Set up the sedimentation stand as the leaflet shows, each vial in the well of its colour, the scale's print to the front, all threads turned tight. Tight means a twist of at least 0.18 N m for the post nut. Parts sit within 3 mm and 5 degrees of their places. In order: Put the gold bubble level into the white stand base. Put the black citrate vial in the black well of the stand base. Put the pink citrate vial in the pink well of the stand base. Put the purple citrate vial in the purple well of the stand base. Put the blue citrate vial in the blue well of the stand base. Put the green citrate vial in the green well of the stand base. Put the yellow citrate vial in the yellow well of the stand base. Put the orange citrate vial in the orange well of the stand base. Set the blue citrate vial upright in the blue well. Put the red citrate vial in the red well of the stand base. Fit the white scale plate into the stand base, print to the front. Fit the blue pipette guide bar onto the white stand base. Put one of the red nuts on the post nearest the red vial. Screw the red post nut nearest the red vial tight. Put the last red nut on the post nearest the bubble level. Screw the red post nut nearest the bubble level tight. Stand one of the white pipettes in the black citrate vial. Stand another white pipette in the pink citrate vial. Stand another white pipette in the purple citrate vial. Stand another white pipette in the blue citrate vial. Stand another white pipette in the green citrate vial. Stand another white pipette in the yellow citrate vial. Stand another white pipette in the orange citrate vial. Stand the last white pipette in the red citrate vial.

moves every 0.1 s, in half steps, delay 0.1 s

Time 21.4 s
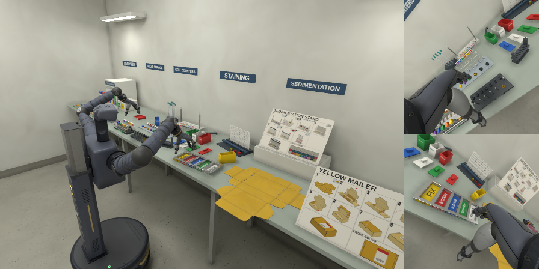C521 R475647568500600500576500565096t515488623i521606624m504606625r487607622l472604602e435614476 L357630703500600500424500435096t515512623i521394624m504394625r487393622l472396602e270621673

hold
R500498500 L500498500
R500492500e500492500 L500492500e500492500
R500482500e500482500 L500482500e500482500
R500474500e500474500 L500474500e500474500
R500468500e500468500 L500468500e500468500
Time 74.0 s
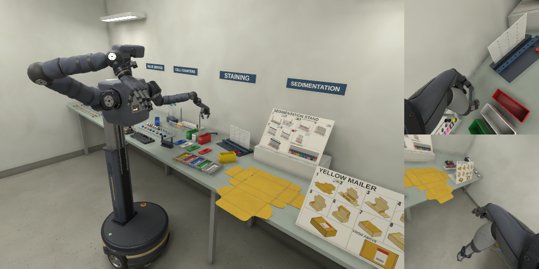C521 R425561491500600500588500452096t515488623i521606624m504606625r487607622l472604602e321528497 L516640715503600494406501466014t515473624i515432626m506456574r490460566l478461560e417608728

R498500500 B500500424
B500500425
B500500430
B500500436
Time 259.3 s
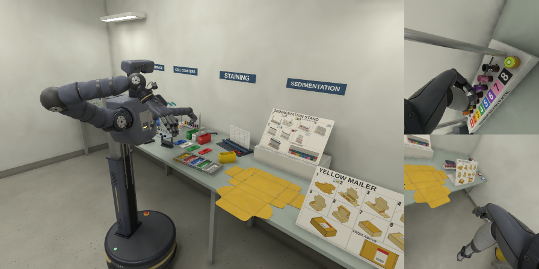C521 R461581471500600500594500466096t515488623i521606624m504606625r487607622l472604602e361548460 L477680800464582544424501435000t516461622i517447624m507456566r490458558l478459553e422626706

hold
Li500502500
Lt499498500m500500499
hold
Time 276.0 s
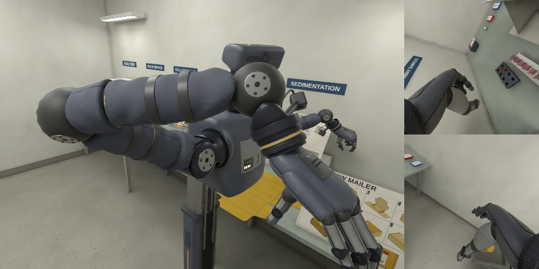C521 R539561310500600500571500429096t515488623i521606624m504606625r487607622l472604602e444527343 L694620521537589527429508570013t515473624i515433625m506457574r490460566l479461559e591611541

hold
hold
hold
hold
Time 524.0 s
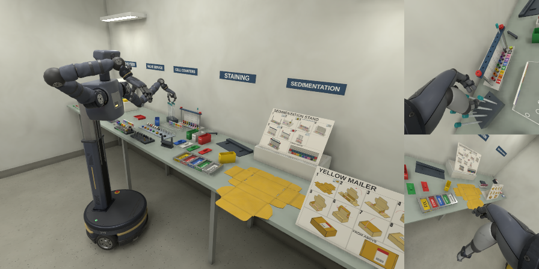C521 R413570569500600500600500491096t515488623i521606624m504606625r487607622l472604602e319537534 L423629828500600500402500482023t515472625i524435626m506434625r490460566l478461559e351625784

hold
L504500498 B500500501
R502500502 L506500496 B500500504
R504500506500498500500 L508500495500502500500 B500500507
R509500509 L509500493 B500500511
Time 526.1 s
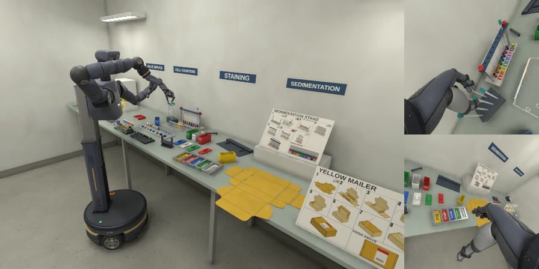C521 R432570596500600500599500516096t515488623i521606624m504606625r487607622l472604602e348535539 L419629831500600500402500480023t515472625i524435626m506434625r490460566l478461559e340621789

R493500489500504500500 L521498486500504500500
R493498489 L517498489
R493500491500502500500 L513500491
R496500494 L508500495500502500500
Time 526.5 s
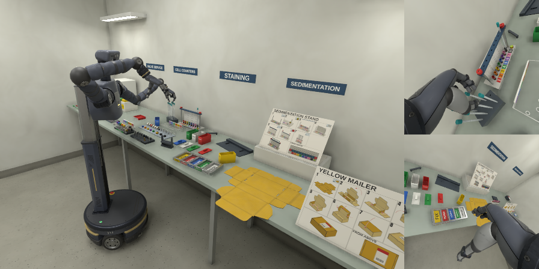C521 R431570594500600500599500514096t515488623i521606624m504606625r487607622l472604602e347536538 L422629829500600500402500482023t515472625i524435626m506434625r490460566l478461559e342620789

R498500496 L504500498
hold
hold
hold
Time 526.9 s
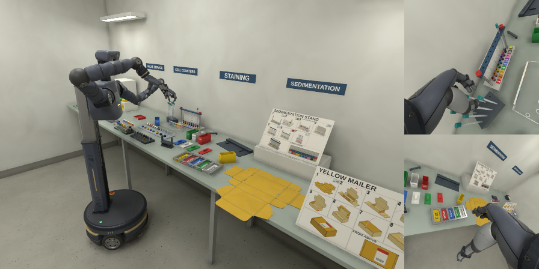C521 R431570594500600500599500514096t515488623i521606624m504606625r487607622l472604602e347537538 L423629828500600500402500483023t515472625i524435626m506434625r490460566l478461559e343620789

L500510500
L498524498
L498534498
L498534500
L500532500
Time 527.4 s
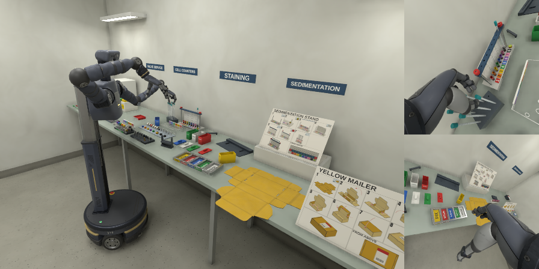C521 R431570594500600500599500514096t515488623i521606624m504606625r487607622l472604602e347537538 L423634828500600500401500483023t515472625i524435626m506434625r490460566l478461559e341623788

L500526500
L500514500
hold
hold
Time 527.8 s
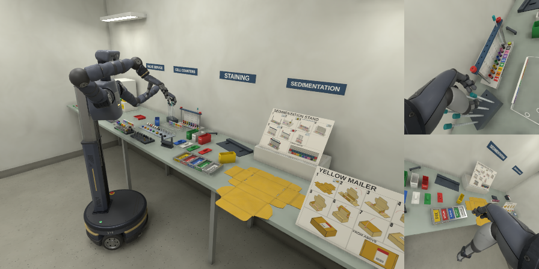C521 R431570594500600500599500514096t515488623i521606624m504606625r487607622l472604602e347537538 L423639828500600500401500483023t515472625i524435626m506434625r490460566l478461559e340625787

Lt500495500i500505500m500504500
Lt500494500m500505500
Lt500494500i500506500m500505500
Lt500495500i500506500m500505500
Lt500495500i500506500m500505500
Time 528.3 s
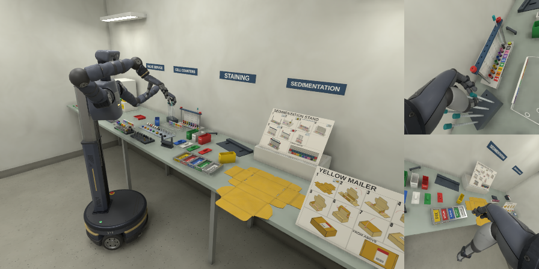C521 R431570594500600500599500514096t515488623i521606624m504606625r487607622l472604602e347537538 L423639828500600500401500483011t515466625i524441626m506440625r490460566l478461559e340625787

Lt500495500i500506500m500505500
Lt500498499m500501499
Lt500494498i499502499m500502499r500500499l500500499
Lt501493497m500502498r500500497l501500497
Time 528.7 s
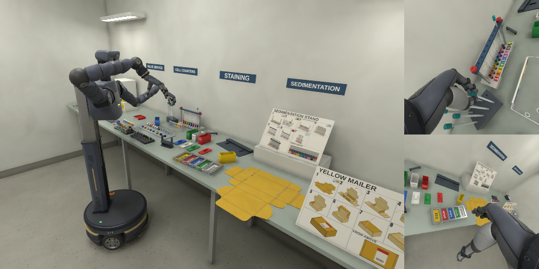C521 R431570594500600500599500514096t515488623i521606624m504606625r487607622l472604602e347537538 L423638828500600500402500483005t515464625i524446626m507442625r490460566l478461559e340625787

Lt501493498i499502499m500504499
Lt501495499r500500497l501500497
Lt500495499r500499498l500499498
Lr500499498
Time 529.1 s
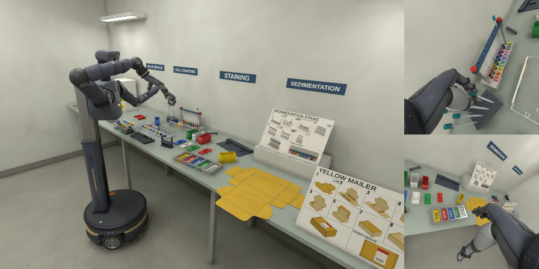C521 R431570594500600500599500514096t515488623i521606624m504606625r487607622l472604602e347537538 L423639828500600500402500483005t515463625i524446626m507443626r490460562l479461556e340625787

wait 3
Lt499497500i500498500m499500500
Lt499498500
Lt499497500
Lt499494498i499502499m500501499
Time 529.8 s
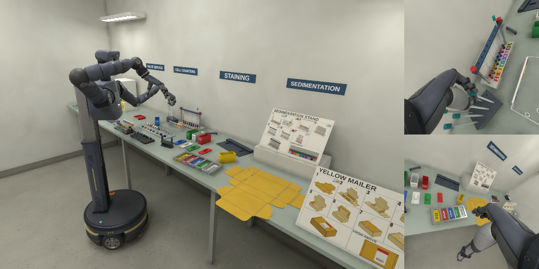C521 R431570594500600500599500514096t515488623i521606624m504606625r487607622l472604602e347537538 L423639828500600500402500483006t515463625i524444626m506442626r490459561l479460555e340625787

Lt499495499i499503499
hold
hold
hold
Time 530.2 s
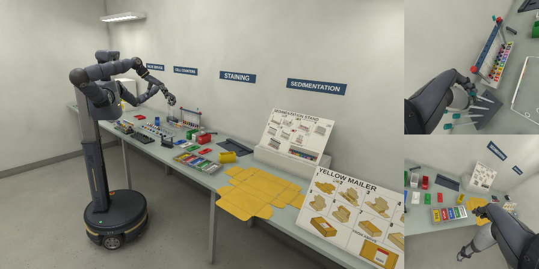C521 R431570594500600500599500514096t515488623i521606624m504606625r487607622l472604602e347537538 L423639828500600500402500483005t513462625i523445626m506441626r490459561l479460555e340625787

hold
L500486500
L500470500
L500454500
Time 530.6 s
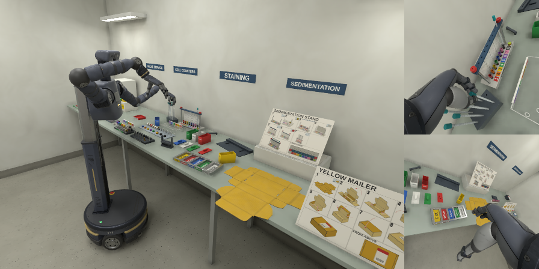C521 R431570594500600500599500514096t515488623i521606624m504606625r487607622l472604602e347537538 L423637828500600500402500483005t513462625i523445626m506441626r490459561l479460555e341623787

L500446498
L500448498
L500456500
L500474502
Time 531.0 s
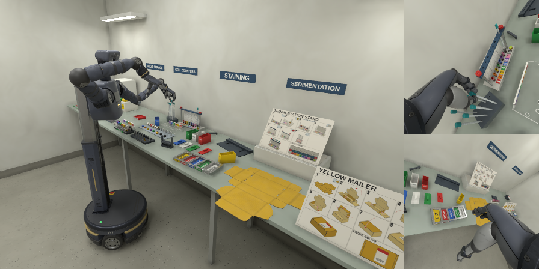C521 R431570594500600500599500514096t515488623i521606624m504606625r487607622l472604602e347537538 L423626828500600500401500483005t513462625i523445626m506441626r490459561l479460555e343618790

L500488502
hold
hold
hold
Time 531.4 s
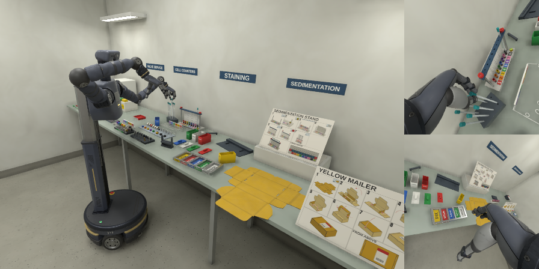C521 R431570594500600500599500514096t515488623i521606624m504606625r487607622l472604602e347537538 L423624828500600500402500483005t513462625i523445626m506441626r490459561l479460555e343617790

hold
hold
L507490491
L518478480
L533462465500498500500
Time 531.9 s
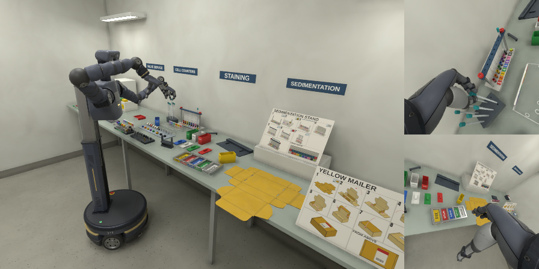C521 R431570594500600500599500514096t515488623i521606624m504606625r487607622l472604602e347537538 L424622827500600500402500483005t513462625i523445626m506441626r490459561l479460555e345617790

L546448454500496500500
L552436447500490500500
L556430447500486500500
L558430449500482500500
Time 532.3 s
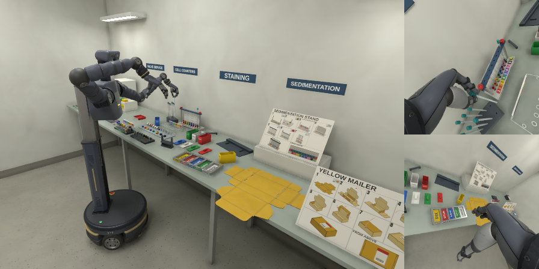C521 R431570594500600500599500514096t515488623i521606624m504606625r487607622l472604602e347537538 L434611817500600500403500478005t513462625i523445626m506441626r490459561l479460555e356611789

L562432451500478500500
L568438450500478500500
L574444452500478500500
L580452453500478500500
